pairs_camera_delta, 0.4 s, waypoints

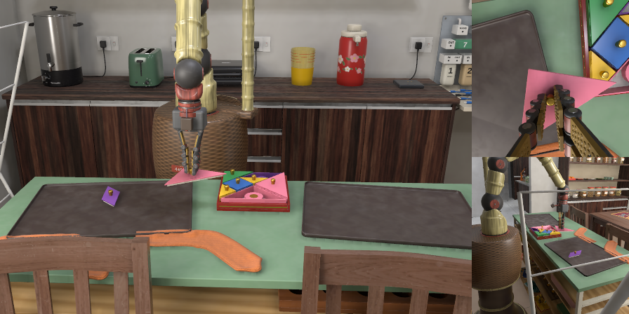R -133 29 1461, -1 93 36, 99 6 -12, 11. Base. Camera 675, 0 -93 -36

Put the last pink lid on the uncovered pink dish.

position x=+156 y=+9 z=+2 rotation rx=-0.4 ry=+24.9 rz=+8.9 grip=-11 | base forward=+0 left=+0 turn_left=+0.0
